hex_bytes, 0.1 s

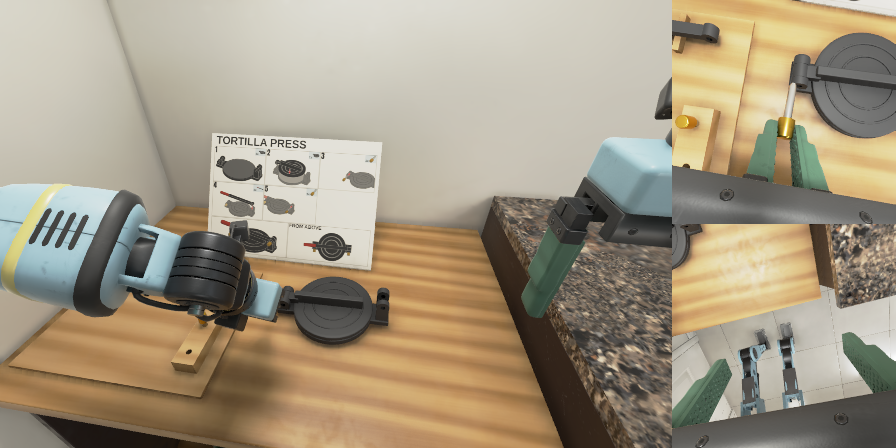R 215 183 156, 1 100 1, 99 0 -17, 110. L -131 411 350, 4 87 50, 97 8 -21, 15. Base. Head 8 34. Camera 1313, 0 56 83, 100 0 0

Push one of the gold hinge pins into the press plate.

8008008008008008000007F482D83E7F48897A9FFF800800800800800
